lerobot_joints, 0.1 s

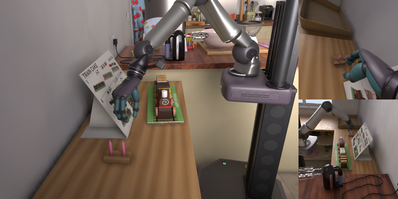R joints -23 44 29 84 -1 21 -21, 468 473 126, -7 8 -99, 47 88 4, 28, tips 15 25 124, 23 69 125, 6 68 125, -10 40 66, -22 39 60. Torso joints 644. Base. Camera 203 1124 494, 26 -88 -40, -96 -27 -4
{"j1.pos": -23.4, "j2.pos": 43.8, "j3.pos": 28.7, "j4.pos": 83.9, "j5.pos": -1.1, "j6.pos": 20.5, "j7.pos": -20.7, "grip.pos": 30, "thumb_x.pos": 14.9, "thumb_y.pos": 25.2, "thumb_z.pos": 124.4, "index_x.pos": 23.5, "index_y.pos": 68.7, "index_z.pos": 125.2, "middle_x.pos": 6.2, "middle_y.pos": 68.5, "middle_z.pos": 125.5, "ring_x.pos": -9.7, "ring_y.pos": 40.5, "ring_z.pos": 66.0, "little_x.pos": -21.6, "little_y.pos": 39.3, "little_z.pos": 59.8, "t1.pos": 644.1, "forward.pos": 0.0, "left.pos": 0.0, "turn_left.pos": 0.0}

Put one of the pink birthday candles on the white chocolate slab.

{"j1.pos": -32.2, "j2.pos": 51.0, "j3.pos": 25.1, "j4.pos": 72.7, "j5.pos": -5.4, "j6.pos": 24.3, "j7.pos": -21.2, "grip.pos": 30, "thumb_x.pos": 14.6, "thumb_y.pos": 24.9, "thumb_z.pos": 124.6, "index_x.pos": 23.4, "index_y.pos": 68.9, "index_z.pos": 125.6, "middle_x.pos": 6.2, "middle_y.pos": 68.5, "middle_z.pos": 125.7, "ring_x.pos": -9.7, "ring_y.pos": 40.5, "ring_z.pos": 66.1, "little_x.pos": -21.3, "little_y.pos": 39.4, "little_z.pos": 59.2, "t1.pos": 644.1, "forward.pos": -0.1, "left.pos": 0.1, "turn_left.pos": 0.0}
